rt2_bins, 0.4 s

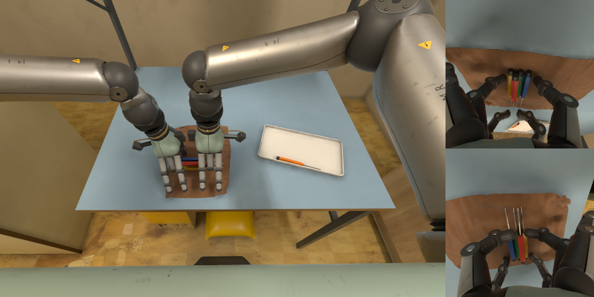R 454 30 34, -9 -2 -100, -100 2 9, 13, tips 0 -16 129, 23 102 130, 0 15 130, -23 96 135. L 462 125 23, 0 -24 -97, 100 0 0, 46, tips 0 33 145, 23 -103 129, 0 -31 147, -23 -103 129. Base. Camera 128 1 573, 57 -1 -82, -1 -100 0

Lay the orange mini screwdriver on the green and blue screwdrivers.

0 136 106 150 128 120 121 228 128 128 128 128 128 128 128 128 128 128 130 126 128 128 128 128 128 128 160 128 128 128 128 128 128 128 128 128 128 128 128 128 128 128
